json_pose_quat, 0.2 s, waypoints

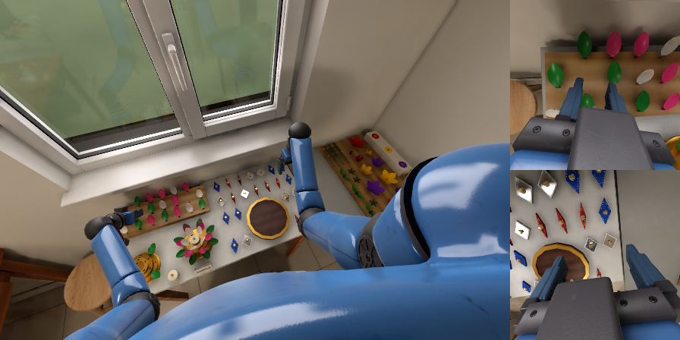R 524 -341 964, 0 0 -100, 0 -100 0, 94. L 577 366 876, 55 -11 -83, -19 -98 0, 37. Base. Camera 98 -23 1705, 52 -18 -83, -33 -94 0
{"right": {"position": [0.524, -0.341, 0.964], "rotation": [0.000, 1.000, 0.000, 0.000], "gripper": 0.094}, "left": {"position": [0.577, 0.366, 0.876], "rotation": [0.029, 0.952, -0.090, 0.292], "gripper": 0.037}, "base": [0.000, 0.000, 0.000]}

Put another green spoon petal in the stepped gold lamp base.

{"right": {"position": [0.523, -0.341, 0.964]}, "left": {"position": [0.624, 0.375, 0.877], "rotation": [0.003, 0.954, -0.016, 0.298]}}
